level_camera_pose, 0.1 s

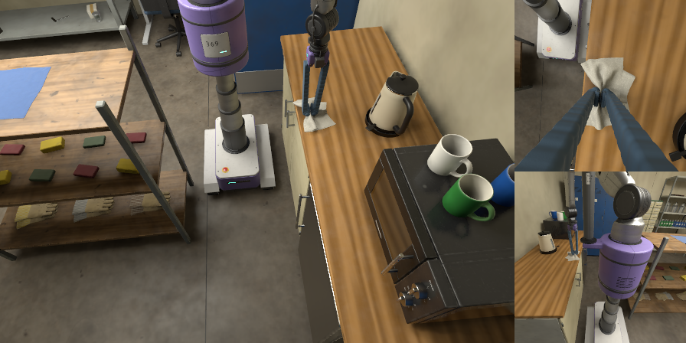R 186 995 998, -1 100 1, 100 1 8, 3. Camera 1933, -4 83 56, 100 5 0
R546749499499600501600501508003

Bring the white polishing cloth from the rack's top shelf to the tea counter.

R547749499499600501600501509015
